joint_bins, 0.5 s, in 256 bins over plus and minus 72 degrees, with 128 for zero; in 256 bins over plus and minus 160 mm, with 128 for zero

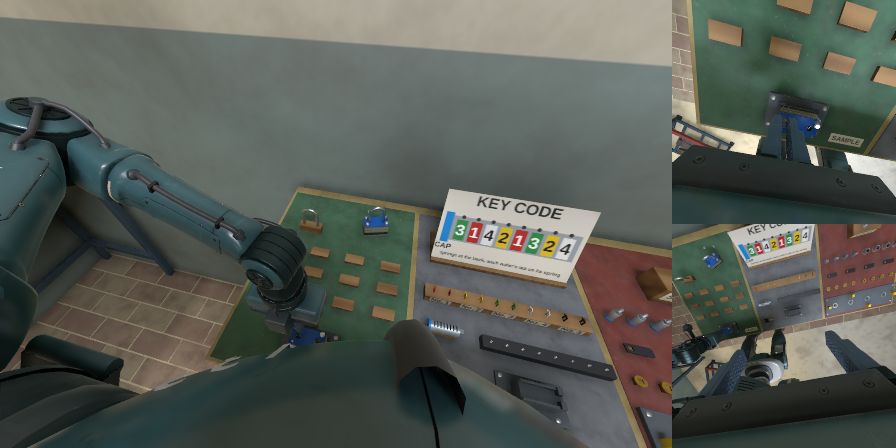R joints 161 45 -121 97 -41 109 -134, 336 -245 1371, 0 0 -100, 0 -100 0, 110. L joints 88 41 -116 136 67 -73 99, 270 136 929, 1 0 -100, -1 -100 0, 8. Torso joints 478. Base. Head 14 48. Camera 106 19 1405, 65 16 -74, 24 -97 0

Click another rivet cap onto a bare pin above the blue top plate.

128 128 128 128 128 128 128 255 127 128 127 127 126 129 128 0 128 128 128 128 128 128
